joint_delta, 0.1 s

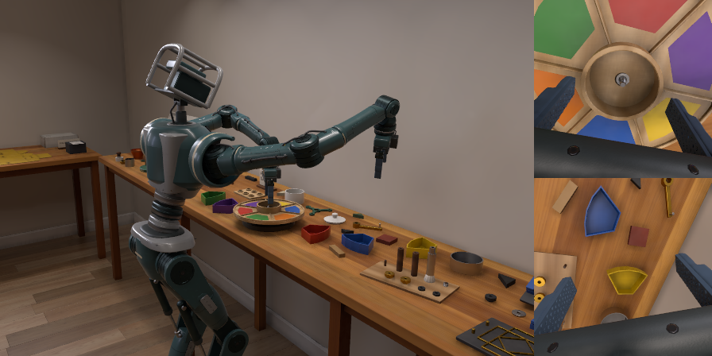R joints 114 64 -91 57 -80 105 -128, 494 -516 1163, 16 18 -97, 80 55 23, 110. L joints 105 1 -105 97 104 -74 62, 362 -71 972, 0 1 -100, 49 87 1, 101. Torso joints 408. Base. Camera -735 -1585 1530, 56 79 -25, 81 -58 0

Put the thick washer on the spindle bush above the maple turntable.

R416553558455416490525500 L500500500500501499500500
